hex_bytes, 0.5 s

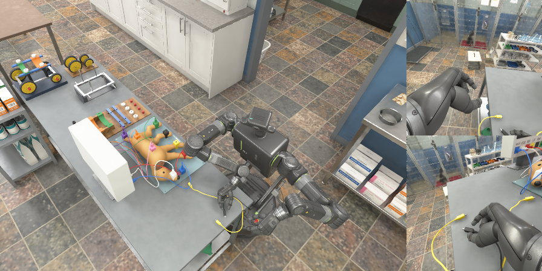R 185 1411 685, 7 71 -70, -99 0 -10, 9, tips 14 29 125, 15 64 125, 6 43 74, -10 40 66, -22 39 59. L 259 1194 506, -60 74 30, 45 1 89, 15, tips 15 -26 124, 15 -68 126, 6 -43 74, -10 -40 66, -21 -39 59. Base. Camera 1446, 3 76 65, 100 -5 0

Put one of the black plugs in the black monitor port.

7948268DA800800800E698008008008008008008008008008008008008008008008007FF800800800800D7C800800800800800800800800800800800800800800800800800800
